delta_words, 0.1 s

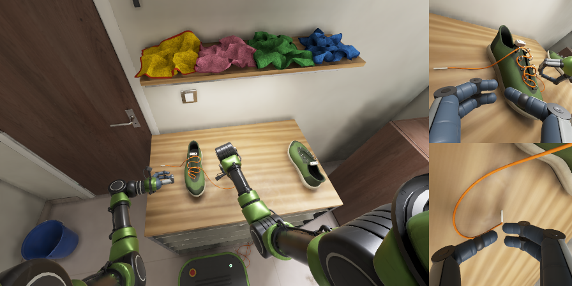R 69 870 444, -9 94 33, -58 -32 75, 8, tips 0 -13 129, 12 11 130, -12 12 130. L -215 814 407, 58 50 65, 81 -41 -41, 10, tips 0 14 130, 12 -13 130, -12 -13 131. Base. Camera 1787, 0 80 60, 100 0 0

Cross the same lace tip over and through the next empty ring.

R left 6 down 2 away 1 tipnear 7 ccw 25 tipright 12 open 1t500500500i500500500m500500500 L right 0 open 1t500500500i500500500m500500500
